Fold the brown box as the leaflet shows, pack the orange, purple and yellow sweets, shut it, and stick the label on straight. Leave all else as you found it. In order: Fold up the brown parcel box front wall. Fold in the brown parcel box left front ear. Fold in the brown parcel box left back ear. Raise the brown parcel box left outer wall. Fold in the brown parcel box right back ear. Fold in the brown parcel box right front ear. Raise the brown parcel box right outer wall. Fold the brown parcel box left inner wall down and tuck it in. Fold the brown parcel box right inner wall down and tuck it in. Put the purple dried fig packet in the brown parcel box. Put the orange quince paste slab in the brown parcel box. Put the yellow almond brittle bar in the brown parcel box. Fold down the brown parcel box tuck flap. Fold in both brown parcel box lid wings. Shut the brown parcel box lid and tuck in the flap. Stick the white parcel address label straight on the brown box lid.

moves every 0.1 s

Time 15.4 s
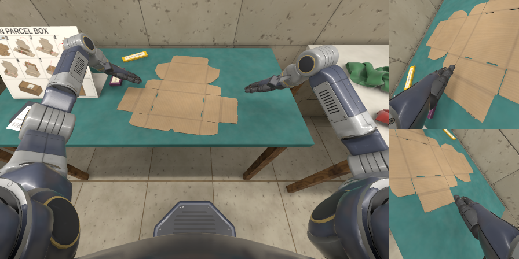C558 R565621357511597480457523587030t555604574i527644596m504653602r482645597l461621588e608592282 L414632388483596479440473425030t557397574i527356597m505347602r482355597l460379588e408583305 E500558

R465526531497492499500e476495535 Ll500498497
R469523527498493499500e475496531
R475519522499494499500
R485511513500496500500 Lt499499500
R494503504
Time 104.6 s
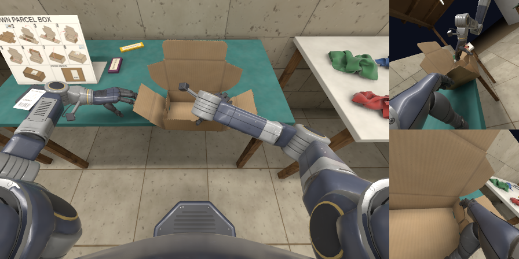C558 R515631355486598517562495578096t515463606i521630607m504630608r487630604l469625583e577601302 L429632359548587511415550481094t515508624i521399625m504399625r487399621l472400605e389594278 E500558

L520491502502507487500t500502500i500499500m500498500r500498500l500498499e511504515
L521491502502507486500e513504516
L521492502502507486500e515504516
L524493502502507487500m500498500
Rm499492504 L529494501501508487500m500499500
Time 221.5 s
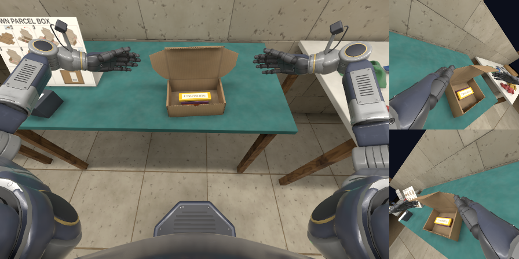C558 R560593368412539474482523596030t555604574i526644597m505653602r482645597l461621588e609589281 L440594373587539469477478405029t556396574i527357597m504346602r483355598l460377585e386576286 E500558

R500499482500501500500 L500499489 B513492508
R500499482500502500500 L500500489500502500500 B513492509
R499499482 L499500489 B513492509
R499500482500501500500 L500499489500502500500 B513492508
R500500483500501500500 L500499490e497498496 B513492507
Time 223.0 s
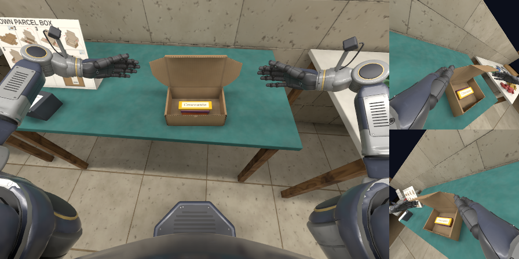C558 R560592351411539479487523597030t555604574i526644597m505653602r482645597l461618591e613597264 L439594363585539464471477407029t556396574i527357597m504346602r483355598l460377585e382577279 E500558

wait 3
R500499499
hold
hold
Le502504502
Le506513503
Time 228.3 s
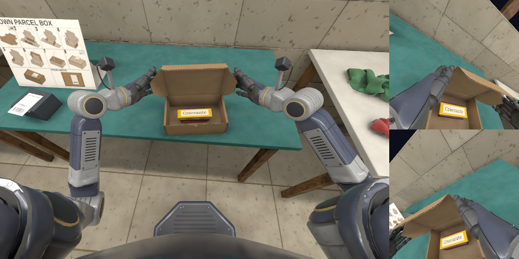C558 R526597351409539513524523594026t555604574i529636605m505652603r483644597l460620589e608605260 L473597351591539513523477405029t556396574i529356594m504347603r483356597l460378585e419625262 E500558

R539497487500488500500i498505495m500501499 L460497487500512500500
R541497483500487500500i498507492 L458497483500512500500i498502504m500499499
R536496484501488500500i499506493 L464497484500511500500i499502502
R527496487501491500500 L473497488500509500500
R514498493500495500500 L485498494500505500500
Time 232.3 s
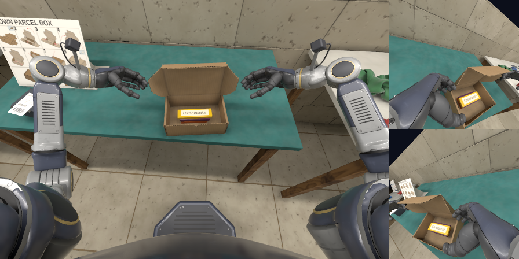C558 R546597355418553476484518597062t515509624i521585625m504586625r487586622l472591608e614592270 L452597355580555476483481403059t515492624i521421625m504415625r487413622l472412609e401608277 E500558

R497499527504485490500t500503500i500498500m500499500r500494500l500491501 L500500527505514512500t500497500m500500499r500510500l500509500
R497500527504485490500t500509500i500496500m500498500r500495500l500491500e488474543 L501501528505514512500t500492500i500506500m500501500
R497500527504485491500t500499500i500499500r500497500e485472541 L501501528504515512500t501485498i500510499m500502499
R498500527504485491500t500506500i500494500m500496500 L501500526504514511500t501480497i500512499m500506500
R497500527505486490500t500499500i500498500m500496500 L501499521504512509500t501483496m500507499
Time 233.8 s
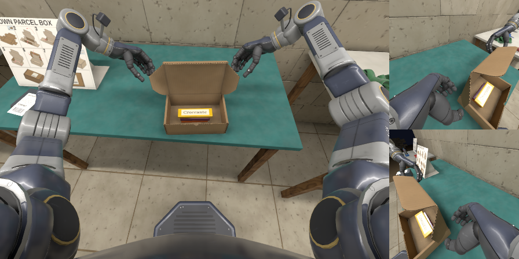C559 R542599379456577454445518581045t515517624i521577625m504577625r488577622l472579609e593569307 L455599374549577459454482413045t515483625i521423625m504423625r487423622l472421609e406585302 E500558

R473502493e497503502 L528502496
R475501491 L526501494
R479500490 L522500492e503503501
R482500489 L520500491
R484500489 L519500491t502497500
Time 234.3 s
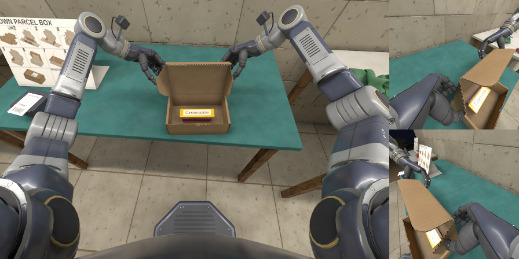C559 R530599375456577453445518581047t514515624i521577625m504577625r488577622l472579609e594571306 L467599372549577459455482413047t513486625i520423625m504423625r487423622l472421609e408588302 E500558

R486500491 L516500492t503496499i501500500
R489500491502500501500t503503500 L513501491502501500500t503495499
R494502487507500502500 L508503486507500499500t503495499
R499505481513501504500t504505500 L505505480513500498500t503493500
R500508478516501504500t504506500e522525471 L505507477516501497500t502493500i501501501m500501500r500506500l500506500
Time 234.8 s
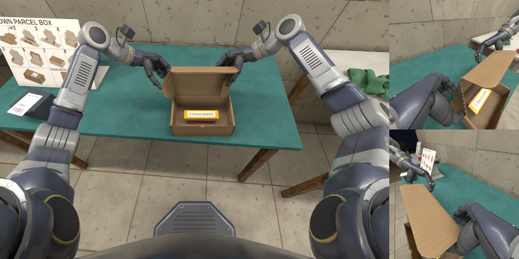C559 R525600369454580462445508583049t514513624i521577625m504577625r488577622l472579609e599578300 L472601366550580468456493411048t513487624i520424625m504423625r487423622l472421609e407595296 E500558

R500510479516500504500t504507500e518525470 L505509478516501497500t502489499i501503500m500502499
R500512481516499505500e513528470 L505511480516502497500t502488499i501504500m500503500
R500514482516499505500t502506500 L505513481516502497500t502489499m500502500
R501515484516499505500 L505515481515502498500t502490499i501503500
R500516484516499505500t500504500 L506518481515503498500t502493500i501503500m500499500
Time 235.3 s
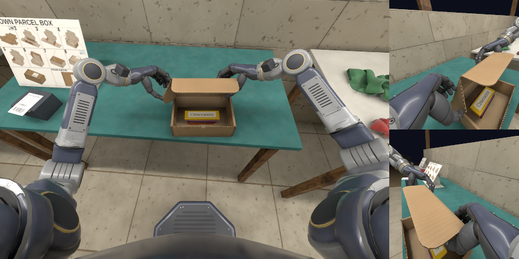C558 R526605362447584485445480581046t517517625i521578625m504577625r488577622l472579609e606593284 L472604359555583493456521413045t514484624i520422625m504426625r487429622l472427609e408612279 E500558

R500517484516498504500t499503500 L505521482515504498500t501498500
R500518485516498504500i500496500 L504521484515504498500t501501500i500506500e519526464
R500518486515497505500t498502499 L502520486515503497500m500499500e522522465
R499518488514497505500i500496500 L501519488513503497500t500502500
R499512494 L501512493508502499500
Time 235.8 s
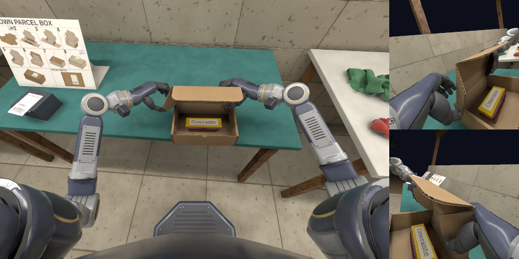C558 R526614355438578508446451569044t516518624i521576626m504577625r488577622l472579609e600611267 L473614352561578516455550426045t515482624i521419626m504424625r487429622l472427609e419625260 E500558

R499506497504500500500t498501500i500501500 L501506497i500505499
R499503499 Lt501500500
R499503499 Lt501499500
Rt498501500 Lt501498500i500506500
R504502499501500500500 L495502500
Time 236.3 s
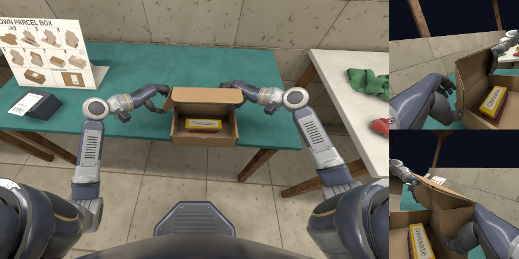C558 R526614355438578510446449567045t516517624i521577626m504577625r488577622l472579609e599612265 L473614352561577518455552427046t514483624i520419625m504424625r487429622l472427609e420626258 E500558

R511502500t498502500e503498497 L486501503
R521501501 L475500506
R529499502 L468498508t500502500i501499500m500499500r500494500l500494500
R535498502 L471498506501502501500
R538498502t500501500i500497500 L479498501502504503500
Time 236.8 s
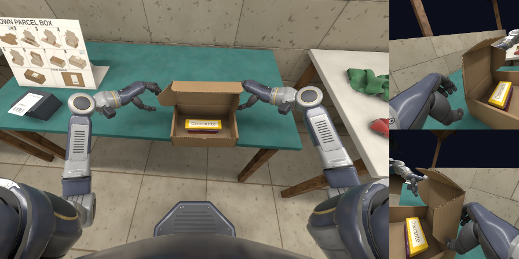C558 R538615356438578510446449567045t514518624i521579626m504577625r488577622l472579609e601611263 L461614355560578517453551428044t515483624i521423625m504424625r487425622l472422609e415624261 E500558

R541499503t501499500e509491499 L488499494502507507500
R543499503t501501500m500499500r500499500l500499500e511489501 L493500488504510510500t500499500i500501500m500501500r500501500l501502500
R538498500501498498500t501505500i500501500m500495500r500495500l500495500 L497500485505512511500t500495500i500505500m500505500r500505500l501506500
R527498494501496496500 L500500483504512510500
R515499487503493492500m500495500r500495500l500495500 L501500483504512510500t500496500i500505500m500505500r500505500l500505500
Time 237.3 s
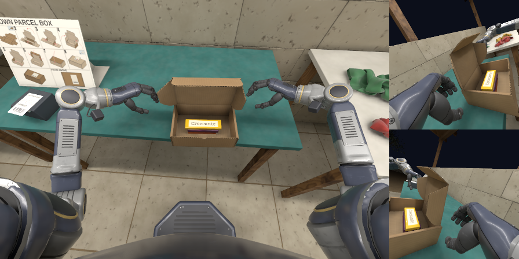C558 R558614356440579509443449565039t515522624i521578626m504573625r488574622l472575609e606606262 L457615349549586512433546442038t515480624i521427625m504427625r487427622l473426609e410620263 E500558

R505501479505490489500t500501500i500498500m500499500r500496500l500497500 L501501484504512510500t500496500i500504500m500504500r500503500
R500501475506489487500t500506499i500494500m500499500 L500501484504511510500t500498500i500501500m500501500e489492503
R498501474506488486500t500501500i500495500m500498500 L500500483504511510500t501491498i499504499m500502499r500501500
R498500474505488486500i500494500e509491493 L500500483504512510500t500499500i500501500m500501500
R497501475505488487500t500503499i500497499e509491493 L501501483504512510500t500493499i500505500m500503500
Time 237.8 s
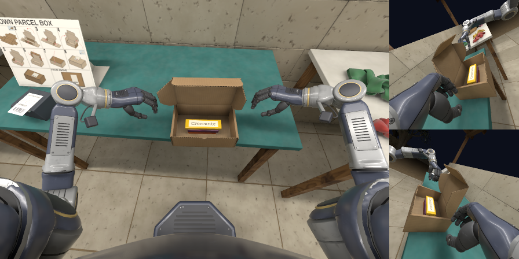C558 R560615344459591508421460546031t515525624i521572626m504570625r488570622l472572609e610603258 L457616340534593510415535462026t516473623i521431625m504431625r487430622l473428609e405617264 E500558

R497501475505488487500t501511498i500494499m500497499e507492493 L503501483505512511500t499503501i500499501m500499501
R497501474506488487500t500499500i500498500m500499500e506494492 L505501483505512511500m500499500
R495501475506488487500 L508501485504512510500i500498500
R491502477505488487500 L512502488503510509500
R483502483504490489500i500501500m500501500 L518502491503509508500
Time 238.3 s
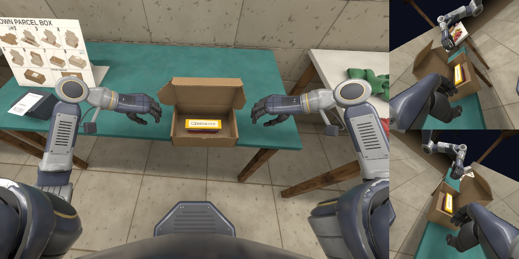C558 R558616331480597511405478523029t515525624i521569625m504569625r488570622l472572609e613600254 L460617333518598512403520484029t515475624i521431625m504430625r487430622l473428609e402614267 E500558

R475502490504491491500 L524502493503508507500
R468502495504492491500e501493518 L528502495503508507500
R465503496504492491500e501491523 L530502495503508507500
R468503496503493493500 L527502495503508507500
R473502497503495494500 L523502495503506505500
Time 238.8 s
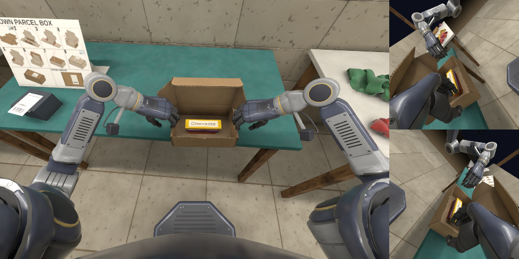C558 R543618328495599516400493507030t515524624i521569625m504569625r488570622l472572609e613597263 L474618330506599516400506500030t515475624i521431625m504430625r487430622l473428609e404611277 E500558

R483500498502497496500 L514501496502504503500
R493500498 L506500498
L501499499
hold
hold
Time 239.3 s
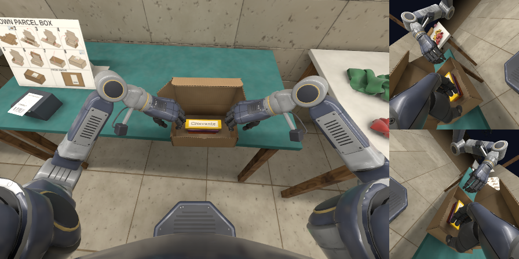C558 R538619327498598518400497504030t515524624i521569625m504569625r488570622l472572609e612596267 L478618329504598517400503504030t515475624i521431625m504430625r487430622l473428609e405610280 E500558

R499499499
R499500499i500499500r500497500l500497500 L499501499t500497500i500503500m500503500r500503500l500503500
R500506499t501505499i500497499m500499499 L500506499t501495500m500501500
R500512500500499500500t500503500i500497500m500497500 L500512499t500498500m500503500
R500517500t501507499i500497500m500499500 L500517499t501495499i500503499
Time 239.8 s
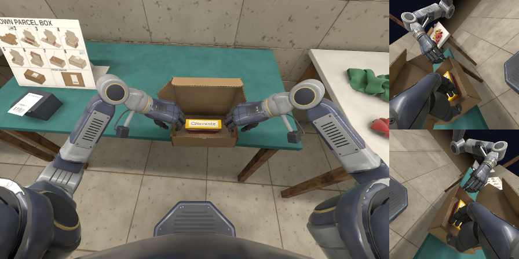C558 R538622328497598517400497503025t515527624i521567625m504568625r488567622l472570609e612598266 L478622329504598517400504504024t515472624i521434625m504433625r487433622l472431609e405611278 E500558

R500520500t501512497i500494499m500497500 L500520499t501489497i500506498m500504499
R500521500t500501500i500499500m500499500e497507493 L499521499500499500500t500501500i500499500m500501500e502508488
R500520501t500505499i500496499m500497500 L499521499i500498501
R500517500500499500500t499492502i500503501m500500501 L500517499t499507502
R500513500t499494502 L500512499
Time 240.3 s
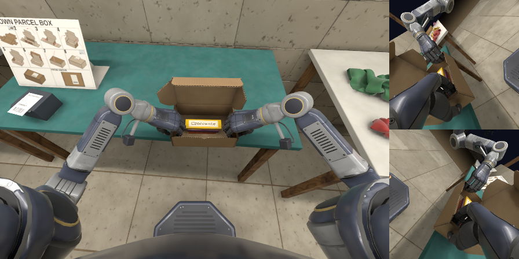C558 R538633328497598517400497502019t515531623i521564625m504566625r488567622l472569609e610602262 L478633329504598517400504503023t515472624i521434625m504434625r487433622l472431609e407616271 E500558

R500507499 L500507499m500499500
Rt500498500
hold
Rt500507500i500495500m500494500r500495500l501495500 Lt500494500i500505500m500504500r500505500l500505500
Rt500505500
Ri500494500m500494500r500495500l500495500 Lt500494500i500505500m500504500r500506500l500505500
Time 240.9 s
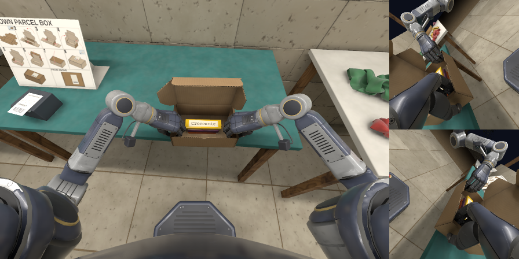C558 R538634328497598517400497502017t515531625i521563626m504562626r488563622l473566609e609603262 L478634329504598517400504503017t515469625i521437626m504436625r487436622l472434609e408617270 E500558

Rt500505500i500494500m500494500r500495500l500495500 Lt500495500i500506500m500505500r500506500l500505500
Ri500494500m500494500r500495500l500495500 Lt500495500i500505500r500506500l500505500
Rt500504500i500494500m500494500r500495500l500495500 Lt500495500i500506500m500505500r500506500l500505500
Rt500500499i500494500m500498500r500494500l500495500 Lt500500499i500506500m500505500r500506500l500505500
Rt501506498i500497498m500497498r500493500l500492500 Li500501499m500505500r500501500l500505500
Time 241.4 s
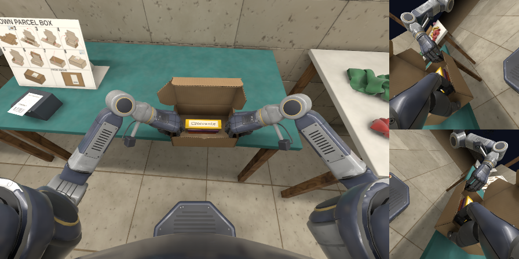C558 R538634328497598517400497502008t515534625i521556626m504556627r488557622l472559609e609603262 L478634329504598517400504503007t515465625i521443626m504442625r487443622l472441609e408617270 E500558

Rt501514495i499494497m500496497r500495499 Lt500500499i500500499m500505500r500500499l500505500
Rt502521493i499492496m500494497 Lt501491498i500505498m500500499r500503499l500505500
Rt502522492i499491496r501495498l501498499 Lt502483496i499509498m500501499r500503499l501501500
Rr501496498l501497499 Lt502476492i499513496m500503497l501502499
Lr501504498l502503499
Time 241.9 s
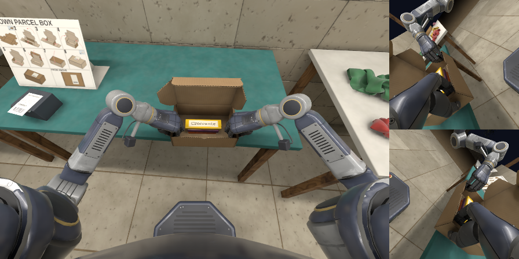C558 R538634328497598517400497502005t515535624i521555625m504555625r487555622l472554610e609603262 L478634329504598517400503503004t515464625i521445626m504444625r487444622l472445610e408617270 E500558

Rl501498499 Lm501505498l501503499
Li499513495
hold
Lm500504498
R500499501 L499500500
R498499505 L497500504501499500500
R495499510 L494500509
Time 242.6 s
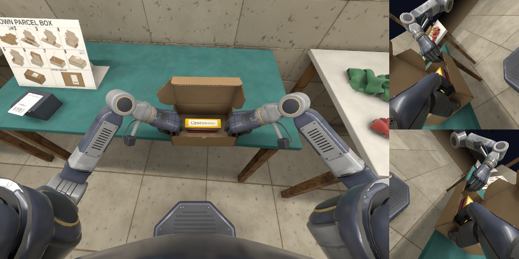C558 R538634329497598517400497502005t515535624i521555625m504555626r487555622l472555609e609602263 L478634330504598517400503503004t515464625i522445626m504444625r487445622l472445610e408616271 E500558

R493499516 L492500515500498500500
R491499520501500500500 L490500519
R490499522 L489500521
R490499522500500501500 L489500522
R490499522500499501500 L489500521501498499500
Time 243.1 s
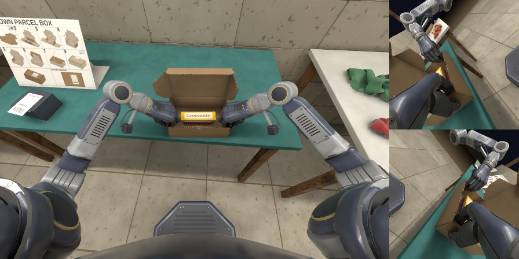C558 R533634341497598517400497500005t515535624i521555625m504555626r487555622l472555609e606601275 L472634341503598517400503502004t515464625i522445626m504444625r487445622l472445609e406613276 E500558

R491499521e493492522 L490500519
R492499516 L492499516
R495499511 L494500511500499500500
R498499505t502520493i500492497 L497500505
R499499501
